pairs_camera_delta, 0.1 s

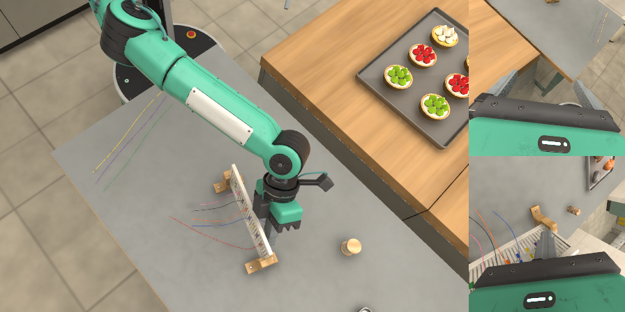R 74 174 719, -9 85 52, 36 51 -78, 0. L 85 -428 938, -22 93 31, -98 -22 -3, 110. Camera 828, 7 -38 -92

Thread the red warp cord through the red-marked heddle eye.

R: position x=+5 y=-2 z=+2 rotation rx=+0.9 ry=+0.7 rz=-1.3 | L: position x=+0 y=+0 z=+0 rotation rx=+0.0 ry=+0.0 rz=+0.0
